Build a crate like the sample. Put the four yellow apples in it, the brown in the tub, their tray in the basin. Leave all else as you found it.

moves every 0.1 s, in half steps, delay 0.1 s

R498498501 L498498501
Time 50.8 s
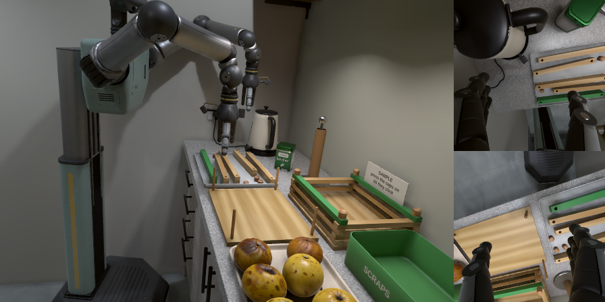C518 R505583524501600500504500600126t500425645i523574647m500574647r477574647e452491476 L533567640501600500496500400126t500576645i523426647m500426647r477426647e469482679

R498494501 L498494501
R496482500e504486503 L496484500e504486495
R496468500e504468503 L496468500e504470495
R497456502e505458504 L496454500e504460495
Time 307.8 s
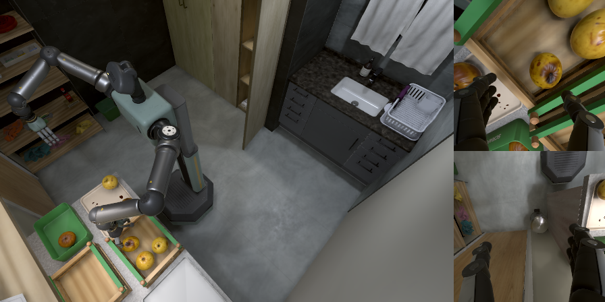C558 R239802462500600499571500430126t500425645i523574647m500574647r477574647e279709523 L366841329499600501511502401115t500566646i523436647m500434647r477435647e434737333

L447504595t500504500e435506507
L449506595t500502500i500499500e430506511
L450506591r500499500e428508514
L450506593e428510516
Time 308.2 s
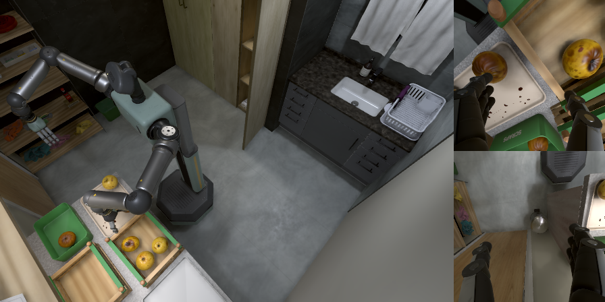C558 R238802462500600499571500430126t500425645i523574647m500574647r477574647e279709522 L354843349500600501511501401122t500570645i523431646m500431647r477432646e421737334

L450506593e423512522
L450506593500498502500e421512528
L450506593
L452506591
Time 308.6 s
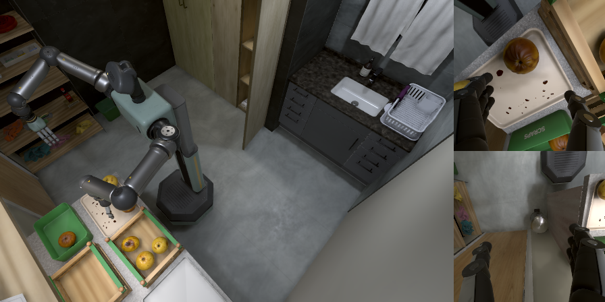C558 R238802462500600499571500430126t500425645i523574647m500574647r477574647e279709523 L344844367499600501511501401122t500571645i523431647m500431647r477431646e404739339

L452506589
L450506591
L450504591e424512554
L450504591e425512560
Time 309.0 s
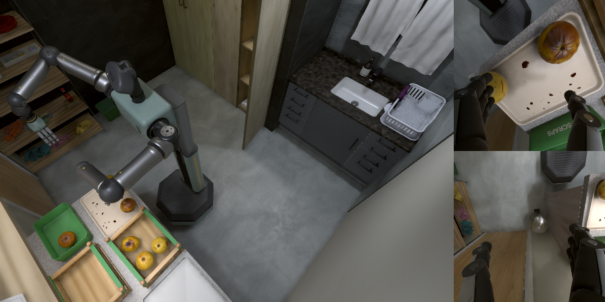C558 R238802462500600499571500430126t500425645i523574647m500574647r477574647e279709523 L331846390499600501512501401122t500571645i523432647m500431647r477431646e387743348

L452504585e433514559
L457506580e439512562
L467508565
L476506550
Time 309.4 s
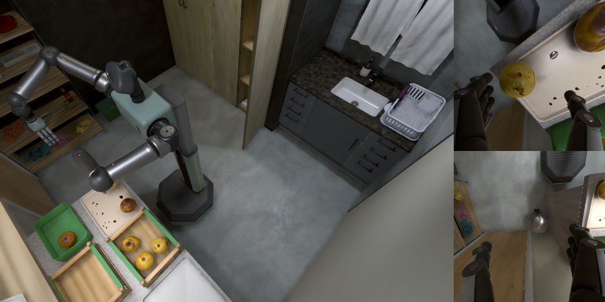C558 R238802462500600499571500430126t500425645i523574647m500574647r477574647e279709522 L320847408499600501512501401122t500571645i523432647m500431647r477431646e373746361

L487504531
L494504517
L499502506
hold
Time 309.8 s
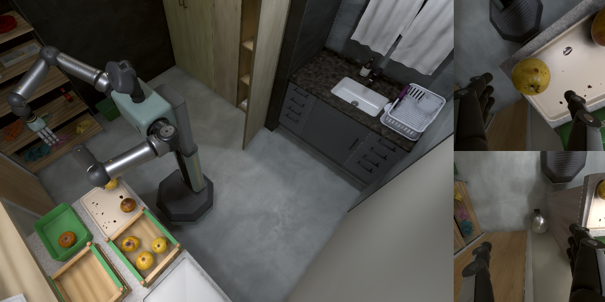C558 R238802462500600499571500430126t500425645i523574647m500574647r477574647e279709522 L316849414499600501512501401122t500571645i523432647m500431647r477431646e367747368

hold
hold
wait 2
L504516498t500497500i500503500m500503500r500504500
L506536497t500495500i500505500m500504500r500506500
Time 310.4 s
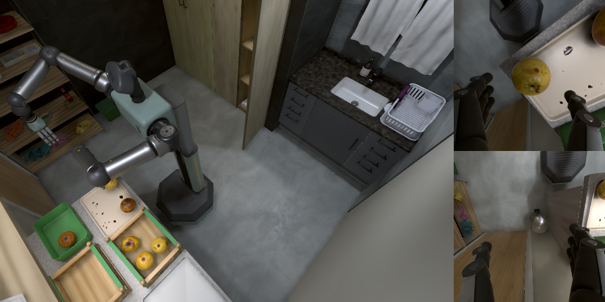C558 R238802462500600499571500430126t500425645i523574647m500574647r477574647e279709522 L316849414499600501512502401122t500571645i523432647m500431647r477431646e367748368

L506552497500500498500i500505500m500504500
L506560497t500497500i500505500m500504500r500505500
L504552500t500498500i500505500m500504500r500506500
L504540500t500498500i500505500m500504500
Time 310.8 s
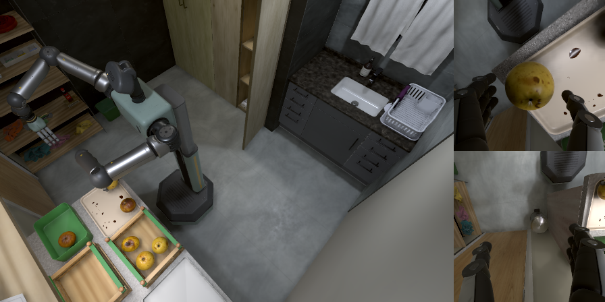C558 R238802462500600499571500430126t500425645i523574647m500574647r477574647e279709522 L317861413500600502512501401112t500566645i523438647m500436647r477438646e367754369

L504524500500498502500t500497500i500505500m500504500r500506501
L504514500t500497500i500505500m500504500r500506501
Lt500497499i500505500m500504500r500505500
Lt500496500i500505500m500504500r500504500
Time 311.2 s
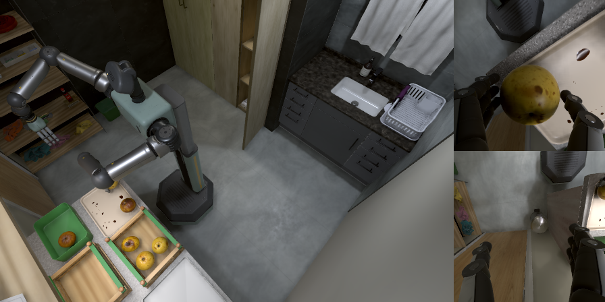C558 R238802462500600499571500430126t500425645i523574647m500574647r477574647e279709522 L317866413500600501512501401104t500563646i523444647m500441647r477445647e367759370

Lt500496500i500505500m500504500r500504500
Lt500496500i500505500m500504500r500504500
Lt500496500i500505500m500504500r500504500
Lt500495500i500505500m500504500r500504500
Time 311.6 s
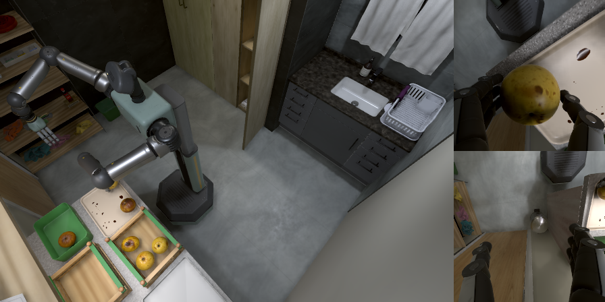C558 R238802462500600499571500430126t500425645i523574647m500574647r477574647e279709522 L317866413500600501512501401096t500559645i523449647m500445647r477449647e366759370

Lt500495500i500505500m500504500r500504500
Lt500495500i500505500m500499500r500504500
Lt500501500i500501500m500499500r500504500
Lt500498500m500501500r500501500
Lt500493500i500503500m500504500r500502500
Lt500487500i500506500m500506500r500504500
Lt500486500i500507500m500507500r500505500
Lt500486500i500508500m500508500r500507500
Li500509500
L504492500r500508500
L504470498i500508500r500507500
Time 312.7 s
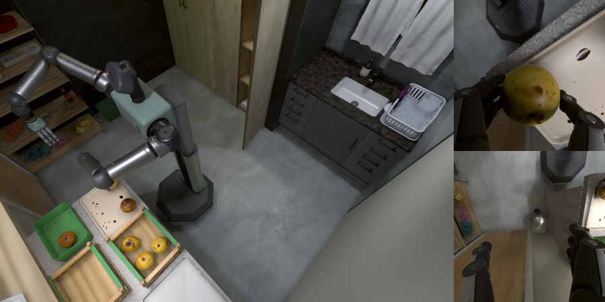C558 R238802462500600499571500430126t500425645i523574647m500574647r477574647e279709522 L317866413500600501512502401089t500554645i523453647m500448646r477453647e367759370

L504442498e501460492
L506414497e501444488
Re499500494 L506392497500502500500e508434485
L509390493500510500500e509418491
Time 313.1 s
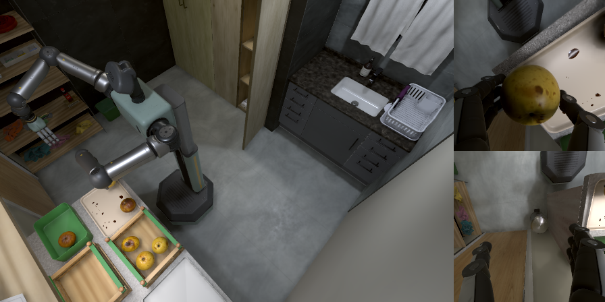C558 R238802462500600499571500430126t500425645i523574647m500574647r477574647e279709522 L317858413499600501513502401089t500555645i523453647m500448646r477453647e367752368

L513404489500518500500e510412497
L520424480500526498500e519428490
L532440469500534498500e528450479
L541460460500538500500e538464468
